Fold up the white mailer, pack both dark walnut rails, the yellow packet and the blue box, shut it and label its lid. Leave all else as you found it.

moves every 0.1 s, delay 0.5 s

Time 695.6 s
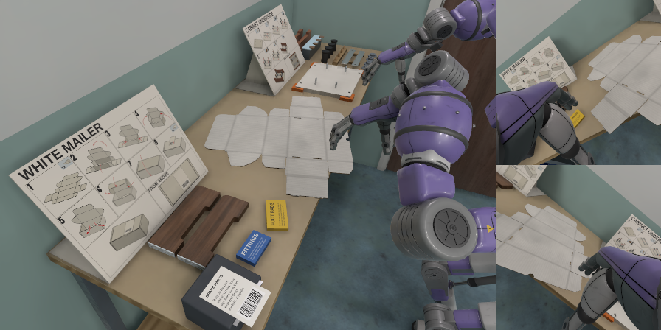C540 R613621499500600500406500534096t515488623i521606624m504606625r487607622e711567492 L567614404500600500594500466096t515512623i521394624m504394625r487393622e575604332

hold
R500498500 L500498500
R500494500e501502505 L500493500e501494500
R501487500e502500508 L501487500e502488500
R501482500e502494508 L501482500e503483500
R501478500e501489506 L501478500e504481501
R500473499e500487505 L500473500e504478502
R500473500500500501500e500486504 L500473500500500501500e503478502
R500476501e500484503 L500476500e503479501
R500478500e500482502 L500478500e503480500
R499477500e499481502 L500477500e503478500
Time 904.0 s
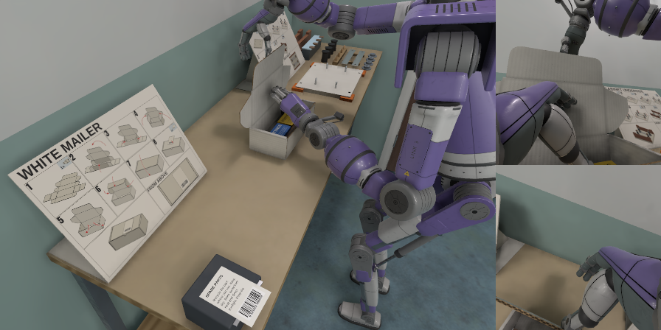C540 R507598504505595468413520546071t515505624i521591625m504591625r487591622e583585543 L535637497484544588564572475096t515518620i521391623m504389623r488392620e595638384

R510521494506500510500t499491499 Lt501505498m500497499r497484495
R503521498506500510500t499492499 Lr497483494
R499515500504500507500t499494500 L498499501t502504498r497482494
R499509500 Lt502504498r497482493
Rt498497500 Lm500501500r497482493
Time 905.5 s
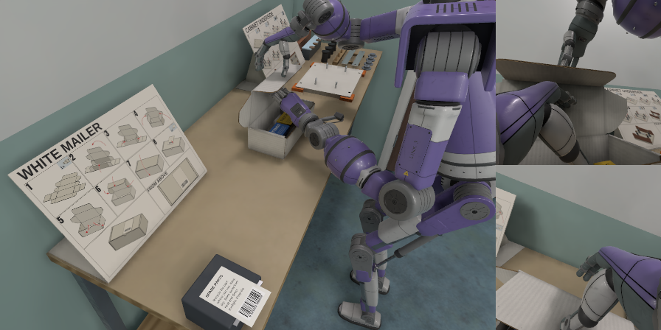C540 R519607498485597479412497547073t515503624i521591625m504591625r487591622e593596547 L535636497485544589563573475096t515519620i521391623m504388622r487385617e594638384

R497515502502500503500t498503500 L502508498496500491500t500491501m500510500r500511502
R496515503t498505500 L502509499496500491500t500498500i500505499m500512500r500510501
R497514502t499506500 L502510499497500491500t500498499i500503499m500511500r500512500
R498510502t499507500 L502507500498500494500t500499499i500503499m500505500r500510500
Rt499507500 Lt499499499i500501500m500503500r500504500
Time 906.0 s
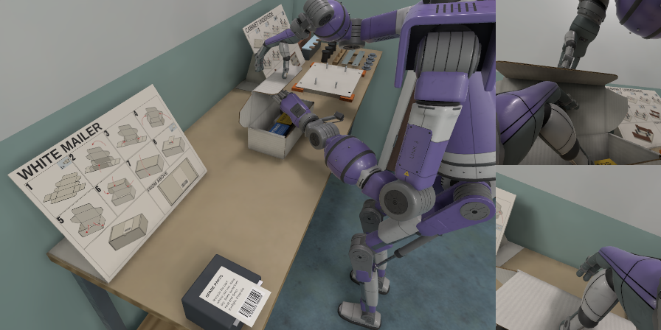C540 R519609497483596479412494546078t515498624i521591625m504591625r487591622e594596548 L535637496486545588566571474096t515511623i520403627m504395625r488391620e594638384

L501503500t499502499m500501500r500502500
Rt498505501 Lt499500499
hold
L501502500t499503500
hold
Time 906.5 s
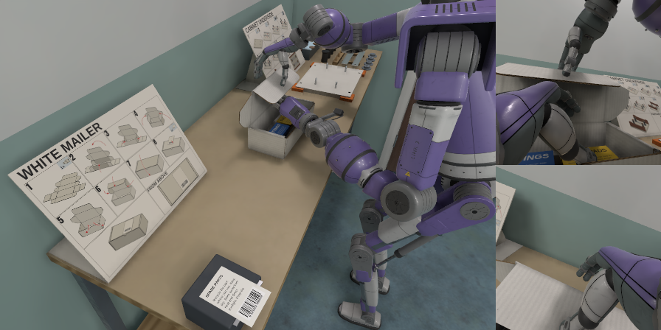C540 R518614498481596481412492546077t515499624i521591625m504591625r487591622e596599548 L536640496493551586575560471071t516496625i521411625m504411625r487408622e595638384

R499500501500500500500 Lt498505500
R502491499500500499500 L500500500500500499500t499505499
R505481498499500498500 L499498499499500498500
R503473499498500497500 L496494496499499496500t499505499
R497472502498500496500t499501500 L494489493500499494500
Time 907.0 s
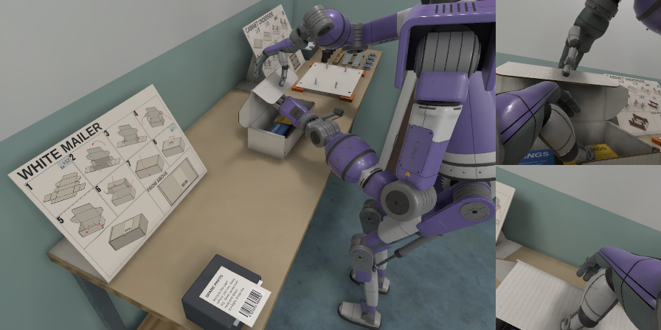C540 R518615498481596481412492546072t515503625i521591625m504591625r487591622e596600548 L536641496493552585575559470065t516492625i521412625m504412625r487411622e595638384

R487469506499500497500 L494487490502499491500
R481469509499500497500t500499500e484476498 L493487485503499490500t500501500
R482475509t501498500 L493490477506498489500t501498500
R488483506499500499500 L492492469508497488500t501497501
R494491503t501498500 L492495461511496486500
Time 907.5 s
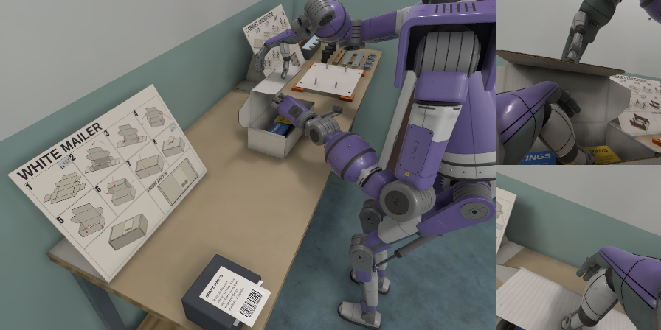C540 R519607498484596479412496547070t514505625i521591625m504591625r487591622e594597548 L535639495495553585578555470069t514496624i521412625m504412625r487411622e595638384

L492496456512495486500
L492498452513495485500
L493497454513495486500
L496495460514494487500
L499493467514494488500
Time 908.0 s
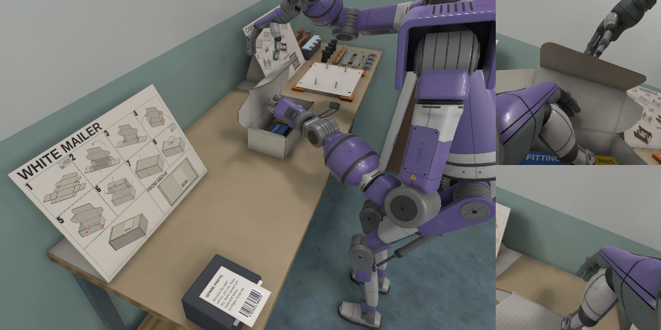C540 R512595501488597477411500547072t515504625i521591625m504591625r487591622e587587546 L532634484502545589588541477069t515495624i521412625m504412625r487411622e594635376

L501491470515494488500
L502490471515493488500
L502491471515493488500
L502492474514494489500
L501495484509496493500
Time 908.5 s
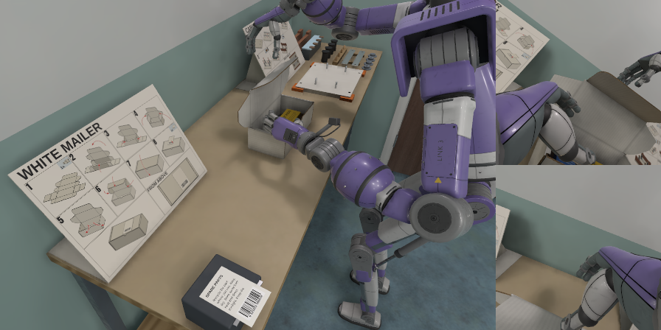C540 R512594501488597477412500547072t515503625i521591625m504591625r487591622e587586546 L529631462502522597598521494068t515494625i521412625m504412625r487411622e597623357

hold
L500500500501500500500
hold
hold
hold
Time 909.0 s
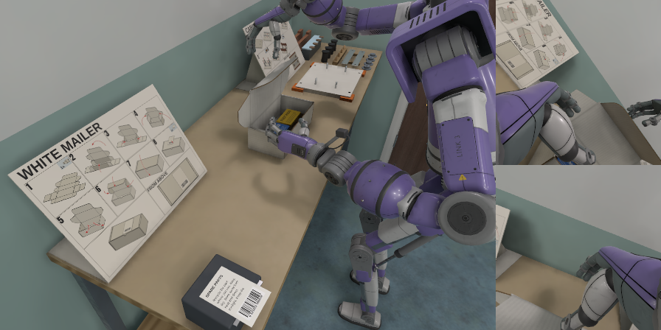C540 R512594501488597477412500547072t515503625i521591625m504591625r487591622e587586546 L529625448494500600600502506068t515494625i521412625m504412625r487411622e603614347

hold
hold
L501500501
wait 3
Lt507508500i500496500m500492500r500493500
Lt507505501i499501501r500492499
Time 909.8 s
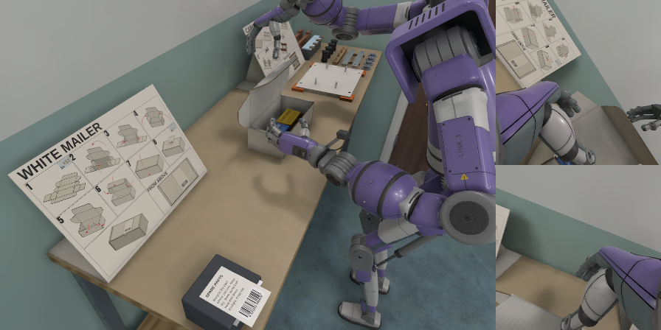C540 R512594501488597477412500547072t515503625i521591625m504591625r487591622e587586546 L529625447493496600600500507068t515494625i521412625m504412625r487411622e603613346

Lt506505501m500492500r500492499
Lt506505500i500501501m500492500r500492499
Lt506508498i500498500m500492499r500492499
Lt506510498m500492499r500493499
Lt506509498i500497500m500492499r500494499
Lt506506498m500493499
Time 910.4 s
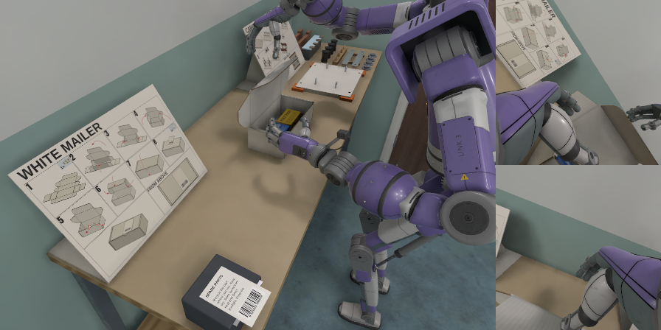C540 R512594501488597477412500547072t515503625i521591625m504591625r487591622e587586546 L529625447493496600600500507074t518498625i521410626m504408625r487408622e604613347

Lt508503498m500495499r500497500
Lt509502498i500498500m500496499r500497500
Lm500497500r500497500
Lt505500499i500498500r500497499
Rt510489499i500504500m500508500r500508500 Lt504500499i500498500m500498500r500497499
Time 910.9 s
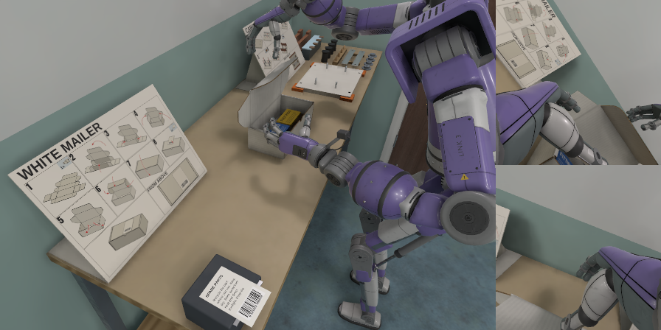C540 R512594501488597477412500547072t515503625i521591625m504591625r487591622e587586546 L529625447493496600600500507094t529511623i520409626m504394624r487395620e604613347

Rt514486499i499499501m500515499r500515498 Lt504500499i500498500m500498500
Rt514487498i499499501m500515499r500514497 Lt502500500i500498500m500498500
Rt514492497i500500501m500513498r500511498 Lt502500500i500498500m500498500r500499500
Rt515496497m500509499r500507499 Lt502500500i500497500m500498501r500499500
Rt513497497i500503500m500507499r500505500 Lt506500498i500497499m500498500r500499500
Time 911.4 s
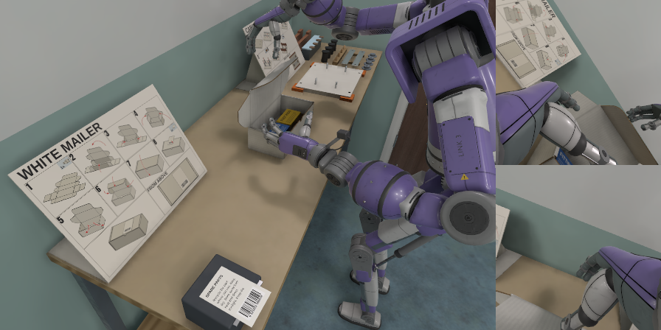C540 R512594501488597477412500547072t515503625i521591625m504591625r487591622e587586546 L529625447493496600600500507096t540514621i520406626m504387624r487390620e604613347

Rt514499497i500504500m500505500r500505499 Lt508500498i500495499r500498500
Rt515500496i500504500m500504500r500505499 Li500495498
Rt515501495i500504499 Lt505500499i500496499
Rt515501495i500505499 Lt506499498i500496499
Rt514501494 Lt507499498i501496499
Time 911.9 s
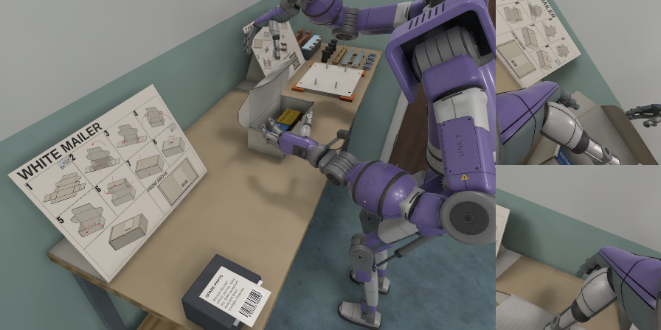C540 R512594501488597477412500547096t533488622i520592626m504609624r487608620e587586546 L529625447493496600600500507096t543514620i521403626m504385624r487387619e604613347

Rt511501495i500502500 Lt506499498i501496499
Rt512502494i500503499 Lt504500498
R502500503500499501500t512502494i500504499 L497499499t506500497
R510497521497497506500t512503493 L482491499
R519494540494494511500t512503492 L465482499t505498498
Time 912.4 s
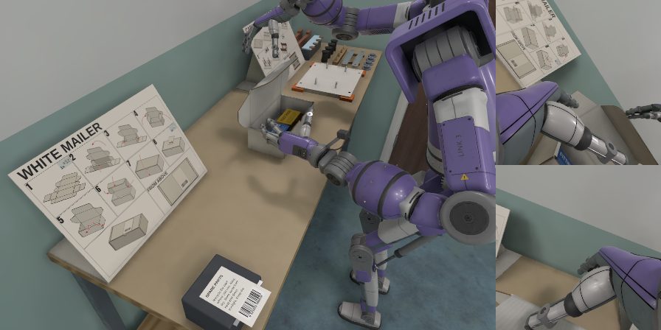C540 R512594501488597477412500547096t559487615i521598626m504616624r487615619e587586546 L529625447493496600600500507096t554514617i521398626m504383624r487385619e604613347

R525494554491494513500t512503491 L455478502t505497499
R525496555489495513500t511503491 L454483505500501500500t505497499
R524499552487497513500t510504491e570511526 L453491512501502500500t505498498
R521502547486499512500t510504491 L455499520501502500500t506500496
R518506543484501512500t509504491 L457502528501503500500t506501496
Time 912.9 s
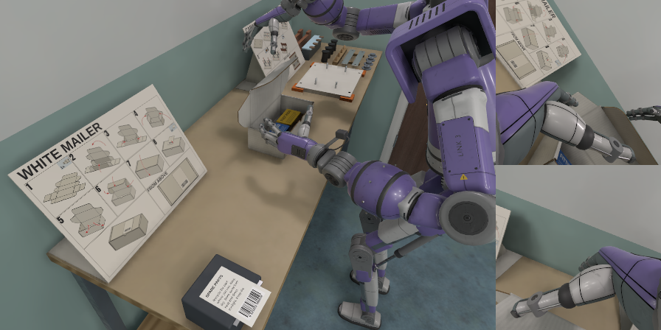C540 R513594504485596476411498545096t579490606i521605624m504616624r487615619e590588549 L527624447493496600600500507096t563513614i521396625m504383624r487385619e602613347

R515509536483502512500t509504491 L462502533500503500500t504501497
R512511528483503511500t509505490 L467501538500504500500t504499498
R509513523484503511500t508504490 L474501540500505500500t505498497
R506516517484504511500t508505488 L484501528499504500500
R504517512484505510500t508506487 L494501511t505499497
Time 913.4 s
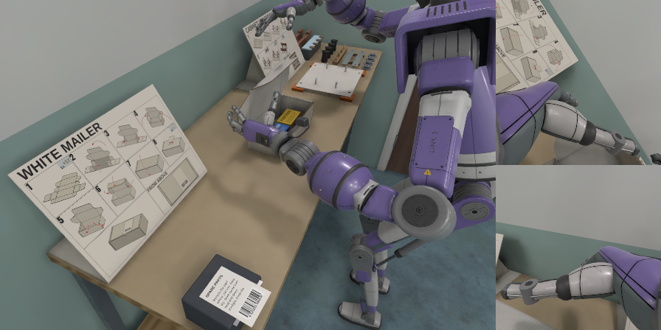C540 R524592529467584456410485540096t596495592i521605624m504616624r487615619e623595564 L503617451496495600600500504096t571509611i521396625m504383624r487385619e580614351

R502518507483505510500t507506488 Lt504498497
R501518504484506510500t506506489 L501500500t505498497
R499520501484507509500t505506487 Lt505499497
R498520498484507508500t505506486 Lt504499498
R497521495484507508500t504506487 Lt505499496
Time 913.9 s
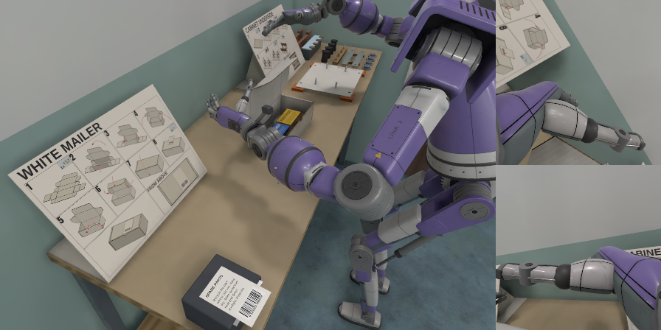C540 R529597543450559437415480549094t609502576i521605624m504616624r487615619e645600563 L488617469503494600600500497096t578509606i521396625m504383624r487385619e557613363

R497521494484508508500t503505490 Lt506499495
R496521492484509507500t502505490 Lt506500494
R495521490483509506500t502504493 Lt505500495
R494522488483509506500 Lt505499495
R494520488485509505500
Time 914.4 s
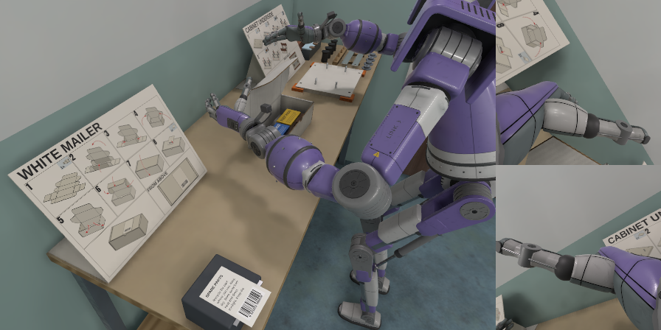C540 R529605545435530430425483563084t619512556i521605624m504616624r487615619e652612555 L488618469503495600600500497096t586507601i521396625m504383624r487385619e557613364

R496513492491506503500 Lt504498496
Lt504497496
Lt504497496
Lt504497497
Lt504497497
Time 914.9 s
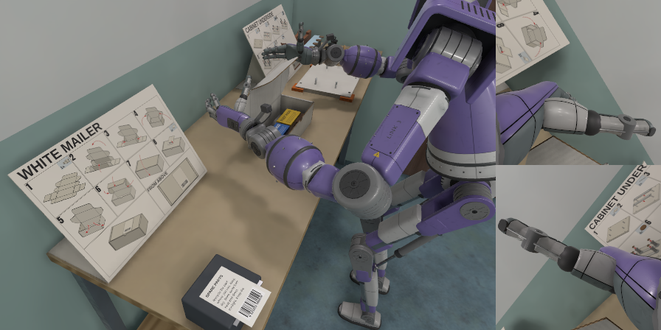C540 R527615540422502437437495577077t623518542i521605624m504616624r487615619e652626539 L488618469503495600600500497096t594506594i521396625m504383624r487385619e557613364

Lt504497496
Lt505499494e495493497
Lt505499493e491488496
Lt504499494e489486495
Lt504498493e489485496
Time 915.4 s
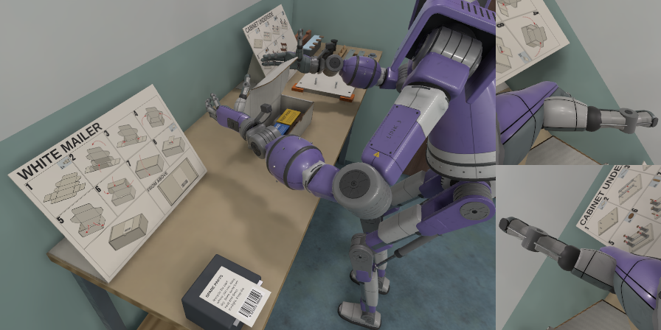C540 R526618539419495441441500581077t623519542i521605624m504616624r487615619e651631532 L488618469503495600600500497096t600502588i521396625m504383624r487385619e557613364

Re502494510 Lt505497493
Re504488518 Lt505497492
Re504488518 Lt505496493
Re502490514 Lt504497493
Lt503497493
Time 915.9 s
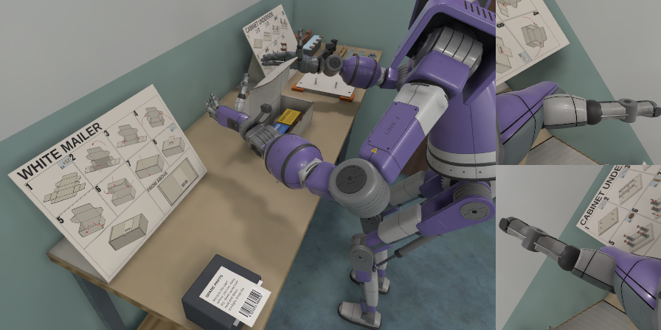C540 R525618539419495441441500581077t623519542i521605624m504616624r487615619e651631532 L488618469503495600600500497095t607499580i521396625m504383624r487385619e555610362

Re501495507 Lt503497493
Lt503497494
Re500495506
Lt502498496
Lt502497494
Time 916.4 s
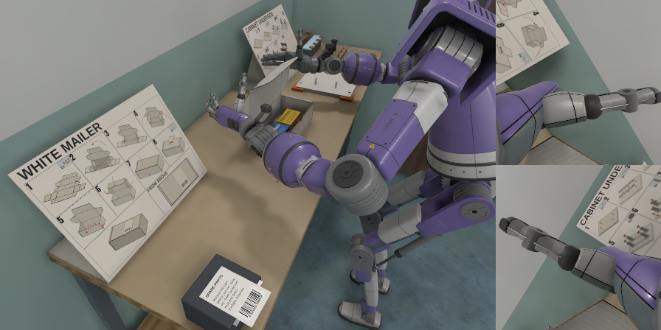C540 R525617539419495441441500581077t623519542i521605624m504616624r487615619e652627539 L488618469503495600600500497090t614495568i521396625m504383624r487385619e553607362

Re500497504 Lt502497494
Lt502497494
hold
Re500497504 Lt501498496
Lt501497495
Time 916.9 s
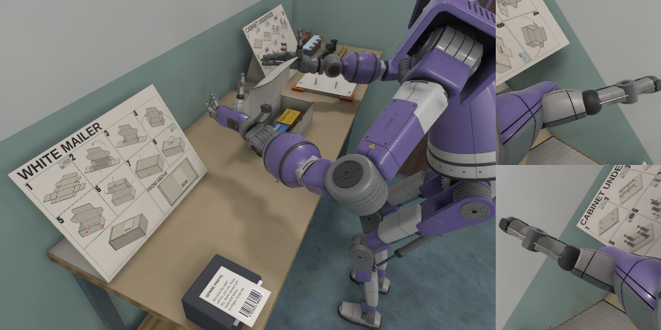C540 R525617539419495441441500581077t623519542i521605624m504616624r487615619e652625541 L488618469503495600600500497086t618491560i521396625m504383624r487385619e553607362

R498500496 L503500504
R495500488 L508500511
R494500482 L513500515t501499498e510519510
R497499480e497505494 L515500514e511517508
R503499481 L518500509t501499497e508508501
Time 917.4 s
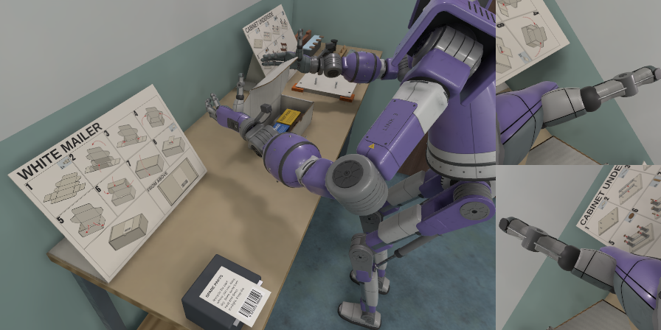C540 R525618539419495441441500581077t623519542i521605624m504616624r487615619e652624542 L488618469503495600600500497082t621487552i521396625m504383624r487385619e553607362

R509500481500501500500 L521500504501499500500t501497494
R512501481500503500500 L522500501500497500500
R511500480500504500500 L522499502500496500500
R508500477499505500500 L523499507500495500500t500500499
R503500476499507501500 L522500511501493500500
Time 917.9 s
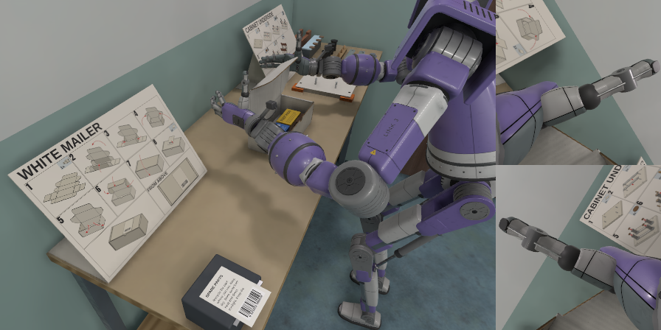C540 R524618534419495441441500581077t623519542i521605624m504616624r487615619e651626541 L492618473503495600600500497080t622484547i521396625m504383624r487385619e557613365

R499501476499510501500 L519501514501490500500
R495501478499512501500 L516501517501488500500
R491501478499514500500 L513500521501486500500
R487501480500516500500 L510500523501485500500
R488500484500512501500e482511444 L507500519501488500500i499500500
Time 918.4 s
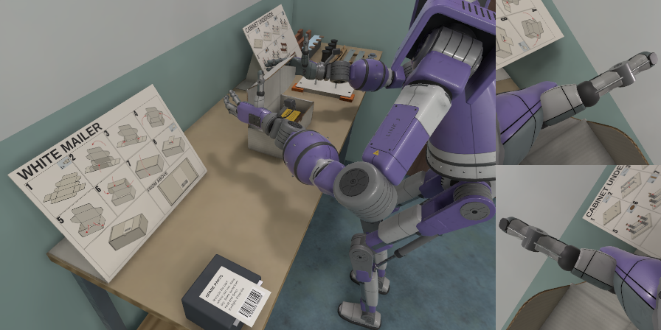C540 R529617523416496446445500584077t623519542i521605624m504616624r487615619e656630533 L503617475498496600600500502077t623481541i521396625m504383624r487385619e557611361

R492499489500505501500i501493503 L506500513i499503501
Ri500493503
hold
hold
R502503490 L510503504
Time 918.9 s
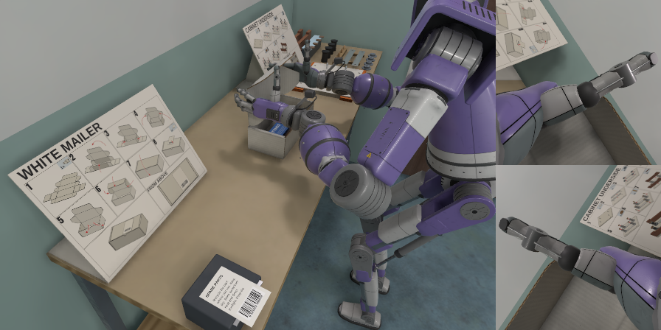C540 R526618514406496466466500594080t623519542i521611622m504616624r487615619e651640505 L509618482475495597597500525080t623481541i522390622m504383624r487385619e559620371

R511508485 L519508500i500505502
R517512482500495500500i500494503 L525513496500505499500
R518516482499491499500 L526516495499509499500
R515517484500486498500 L522516496498514499500i497506503
R513518486500482496500 L520517497498519498500
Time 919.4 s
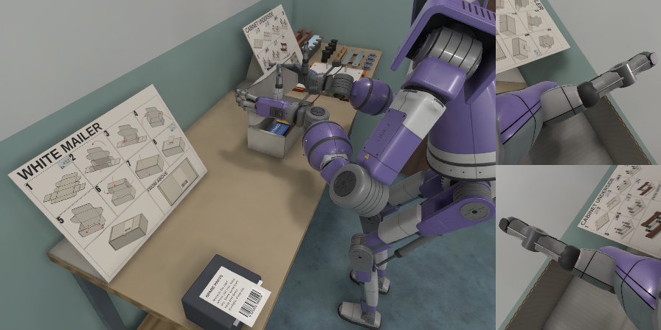C540 R525618514404495472472500596082t623519542i521616619m504616624r487615619e649641498 L509618484469495595595500531083t623481541i522384619m504383624r487385619e560623374

R511517488501479496500 L518516499497521498500i498503502
R510520487501477496500i497495503r498498501 L517519499496523498500r499501500
R506518488499483496500r496493503 L514517502497518498500r497504502
R496497501499505501500r493487506 L497497503501495500500r497505502
Rr492486506 Lr497505503
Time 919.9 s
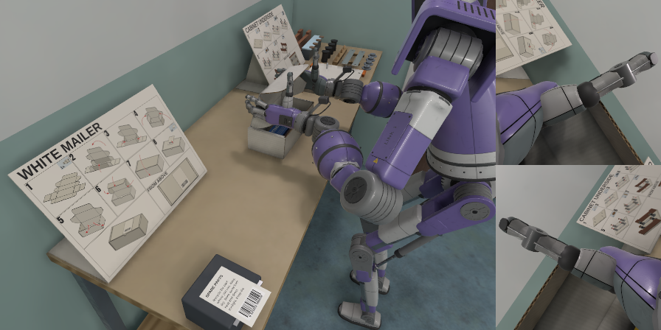C540 R533622509406495466466499594083t623519542i524618619m504616624r487615619e660639499 L518622479475496597597501525084t623481541i524383619m504383624r487385619e564620366

Rr495489504 Lt500499501
R500500500r502502499 Lt500496500i500499500
Ri500499500r508509496 Lt500499500
Ri499498501r508515494 Lt500498499
Ri499498501r506510496 Lt500498499
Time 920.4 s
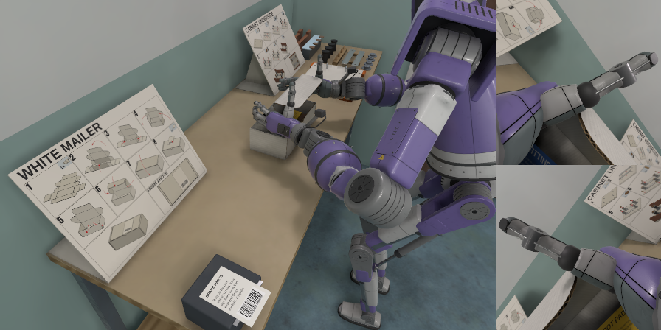C540 R540628505419503441441498581082t623519542i523616620m504616624r488619617e666634516 L524629477503503600600502497083t623481541i523384620m504383624r488381616e563614360

Ri499498501r500501500 Lt500497499
R502506495499495498500i499497501r498495502 L505505500500506498500t500498499
R504513489498488496500r497495502 L511512501499513497500t500502501
R504514490498488497500i498496501 L511513501498513497500i500501500
R502509493498493498500r499498501 L508509502t500503502i499502501
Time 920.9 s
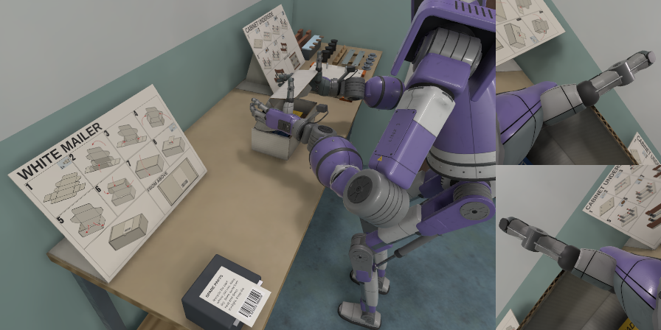C540 R538625507414500449449497586079t623519541i522611622m504616624r488617618e665636513 L522625477493500600600503507079t623479541i522387621m504383624r486385619e563615361

Rr498497501 Lt500502500r498503501
R500502496i499497502r497496502 Lt500502501
Rr497495503 Li499502501
R499500497498504501500i499496502r497495503 L501500502502497498500i499503501
R498496499497511503500 L497497500504493498500
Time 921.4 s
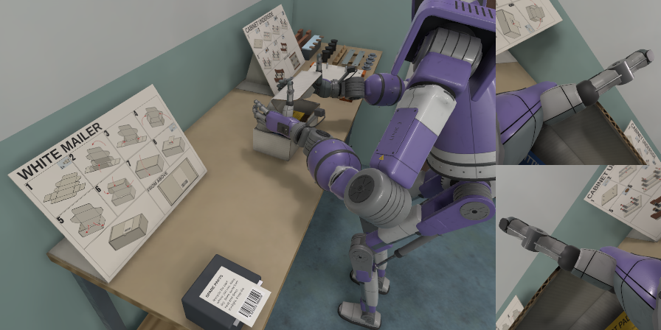C540 R539628505420502441441500580079t623519542i522611622m504616624r487617618e666632521 L524628477503501600600501497079t623478540i523385620m504383624r487384618e563613359

R497492500496515504500r499497501 L494493501505489499500r499502501
R496489501497517504500i499497501r502500499e495513441 L493489502505486500500t500499500
R494487501498517503500i499497501r504504498e490510442 L494486504504485500500
R493485501498517503500r502504498e486507440 L496485505503484500500t500499501
R493485498499513503500t499497503 L499486506502487501500t499501504
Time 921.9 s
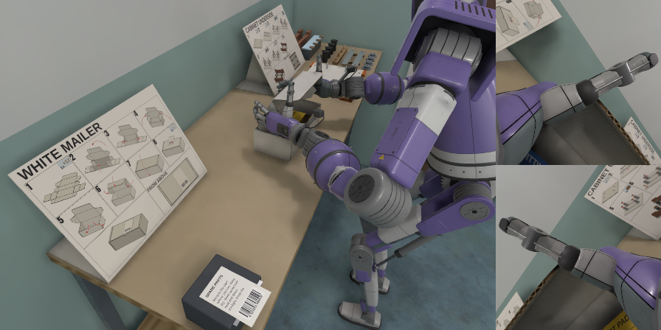C540 R540629504421503439439500579078t623519542i521608623m504616624r486615619e666632521 L525629477506502600600501494083t623481541i523384620m504383624r486385618e563613359

R493487496500511502500t499494507 L501488508501490501500t499504507
R495492497t498494508e490500473 L500493506501493500500t499505505
R497497498501504500500t499498506e495500488 Lt500501501
R498499498t499500504e496500493 Lt500499498
Rt500505501 L503498503t500498499
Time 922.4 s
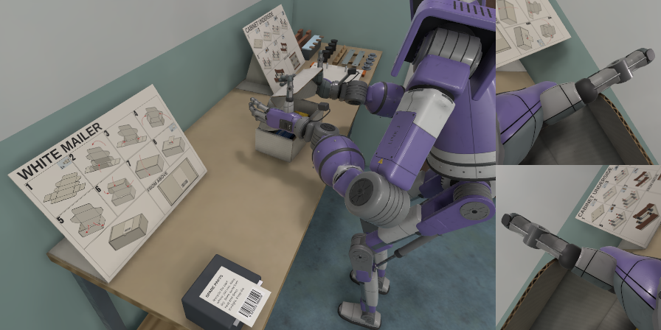C540 R537623506407495463463502593073t624522538i519603625m504616624r487615619e663638495 L520623477483494598599499517077t624477538i522387621m504383624r485387619e566619363

Rt500506499 Lt500498499
Rt499506499 L502498503500499501500t500499498i501502501 B500501499
R497500500t499503498 Lt500500498 B499502497
R496500500501501499500t500501498 L501499503499498501500 B498504495
R495500501501500499500t500505499 B497506493
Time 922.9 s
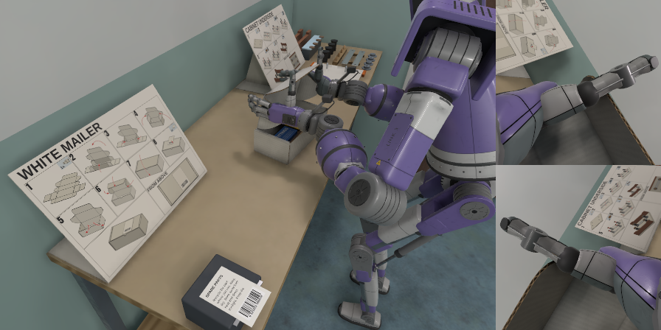C540 R536619506405492471471502596074t623520541i519603625m504616624r487615619e660639486 L520620479474492596596499526083t623482543i521383619m504383624r485387619e567623368

R494500501501499499500t500506499 L500499503500498500500 B496509490
R493500502501499499500t500503501 L499499503500497500500 B496511488
R493500503500498500500t500495505 L498499503500497500500 B495512486
R493500504500498500500t500487510 L498499504500497501500i500502501 B495513485
R493500504500498500500t498480514 L498499504500496501500 B494514483
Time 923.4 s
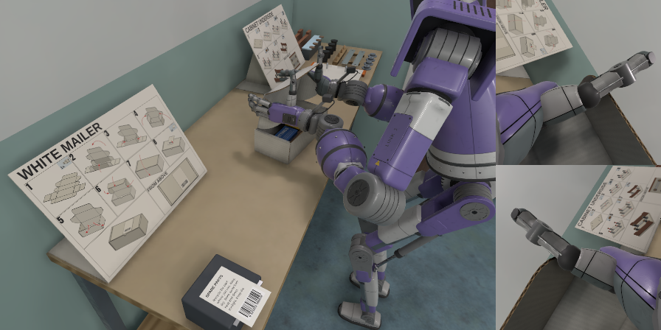C540 R535619506404492472472501596065t623529535i519603625m504616624r487615619e660639485 L520620479473492596596499527082t623480541i521383619m504383624r485387619e567623368

R492501504501498499500t497480515 L498499504500496500500 B494515482
R490500503501497499500t497484513 L498499504500496500500 B493516482
R490501503501497499500t500499503 L498500504500496500500i500502501 B494515483
R491500505501498499500t501506499 L498500504499496500500 B494515483
R492500505500498499500t500506499 L498500504499497500500 B494515483
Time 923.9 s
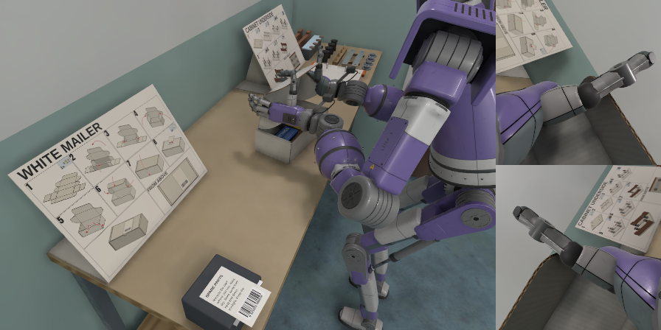C540 R535619506404492472472501596065t623530536i519603625m504616624r487615619e660640485 L520619479473492596596499527082t623480541i522383619m504383624r485387619e564625368

R493500505500498500500t500506499 L498500504500497500500 B494514484
R494500504500498500500t500506499 L498500503500497500500 B495512485
R495500504500498500500t500506499 L498500503500497500500 B495511487
R495501504500498500500t500506499 L498500503500497500500 B496510489
R496500503500498500500t500506499 L499500502 B497508491
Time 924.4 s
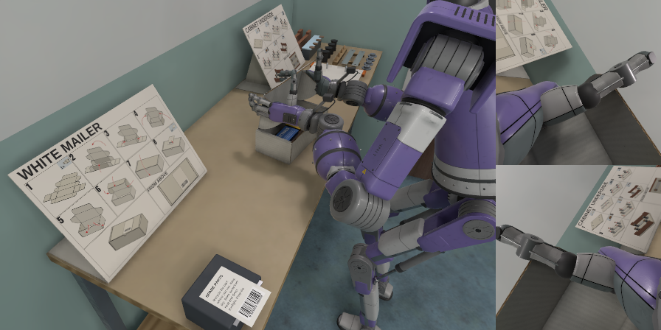C540 R535619506404493472472501596081t622514545i519603625m504616624r487615619e659640485 L520619480473493596596499527082t623480541i521383619m504383624r485387619e559628368

Rt500506499 L500500502 B498506493
R498500501t500506499 L500500502500499500500 B498503496
hold
R500500500 Li500502501
hold
